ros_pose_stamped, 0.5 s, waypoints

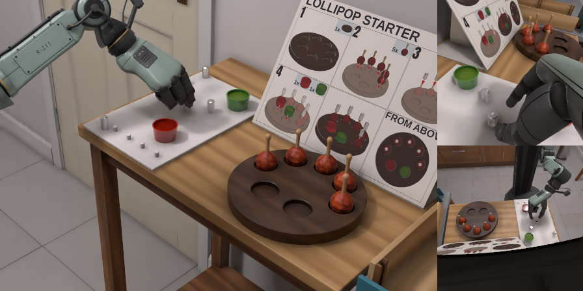R 554 -356 895, 43 -14 -89, -31 -95 0, 17, tips 19 31 149, 20 82 150, 8 52 90, -13 49 79. Camera -548 -942 1602, 76 34 -56, 42 -91 2
pose: {position: {x: 0.5539, y: -0.3556, z: 0.8951}, orientation: {x: 0.961, y: -0.151, z: 0.230, w: 0.035}}
gripper: {position: 0.0169}
thumb: {thumb_x: 0.0192, thumb_y: 0.0310, thumb_z: 0.1492}
index: {index_x: 0.0200, index_y: 0.0821, index_z: 0.1503}
middle: {middle_x: 0.0082, middle_y: 0.0519, middle_z: 0.0895}
ring: {ring_x: -0.0133, ring_y: 0.0486, ring_z: 0.0794}

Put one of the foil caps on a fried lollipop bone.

pose: {position: {x: 0.5730, y: -0.3613, z: 0.8780}, orientation: {x: 0.961, y: -0.151, z: 0.231, w: 0.036}}
gripper: {position: 0.0007}
thumb: {thumb_x: 0.0194, thumb_y: 0.0426, thumb_z: 0.1493}
index: {index_x: 0.0209, index_y: 0.0706, index_z: 0.1504}
middle: {middle_x: 0.0082, middle_y: 0.0519, middle_z: 0.0894}
ring: {ring_x: -0.0133, ring_y: 0.0485, ring_z: 0.0795}
